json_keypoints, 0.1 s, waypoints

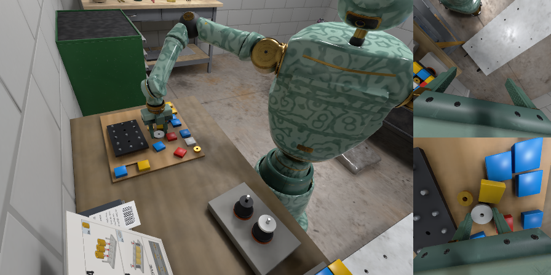R 319 -562 23, 1 1 -100, -78 63 0, 44. L 506 355 257, 0 0 -100, 0 100 0, 110. Base. Camera 882 -148 625, -70 -25 -67, -40 91 7
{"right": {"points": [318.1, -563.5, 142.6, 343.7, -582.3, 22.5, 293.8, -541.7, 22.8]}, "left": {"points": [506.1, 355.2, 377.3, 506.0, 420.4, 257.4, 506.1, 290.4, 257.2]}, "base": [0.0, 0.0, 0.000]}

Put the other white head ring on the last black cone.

{"right": {"points": [318.4, -562.6, 154.2, 340.6, -578.3, 34.2, 298.0, -544.5, 34.2]}, "left": {"points": [506.3, 355.4, 377.2, 506.2, 420.4, 257.2, 506.3, 290.4, 257.2]}, "base": [0.0, 0.0, -0.001]}
